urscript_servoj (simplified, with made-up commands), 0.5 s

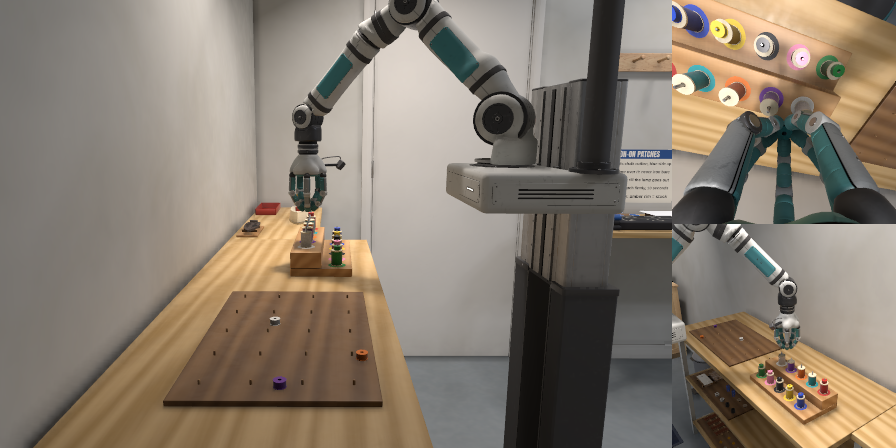R joints 32 34 101 0 45 -84, 522 -284 182, 0 0 -100, 61 79 0, 16, tips 0 -15 147, 14 -5 147, 9 13 147, -10 14 147, -15 -5 146. Torso joints 808. Base. Camera 455 1190 396, -1 -98 -18, -100 1 1
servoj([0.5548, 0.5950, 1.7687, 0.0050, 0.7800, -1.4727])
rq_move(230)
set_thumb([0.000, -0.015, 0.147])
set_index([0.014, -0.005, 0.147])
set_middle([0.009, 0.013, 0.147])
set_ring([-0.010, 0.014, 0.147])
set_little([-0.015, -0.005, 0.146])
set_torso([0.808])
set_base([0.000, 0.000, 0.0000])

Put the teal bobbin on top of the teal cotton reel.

servoj([0.7203, 0.7268, 1.4716, -0.0014, 0.9430, -1.6336])
rq_move(254)
set_thumb([0.000, -0.008, 0.144])
set_index([0.005, -0.001, 0.142])
set_middle([0.003, 0.004, 0.141])
set_ring([-0.002, 0.005, 0.142])
set_little([-0.007, -0.002, 0.142])
set_base([0.000, 0.000, 0.0002])
